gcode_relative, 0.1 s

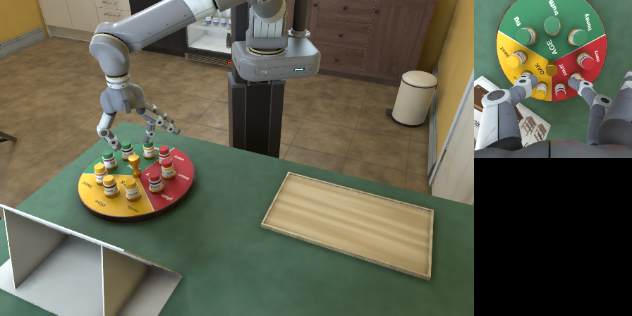R 415 -478 154, 1 0 -100, -26 96 0, 59, tips 0 -42 176, 30 125 157, 0 40 178, -30 125 156. Base. Camera 1351 -338 769, -78 14 -60, 18 98 -1

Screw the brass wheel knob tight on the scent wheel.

G91 G1 X-9.2 Y9.9 Z16.1 A0.0 B0.0 C0.0 S59.7
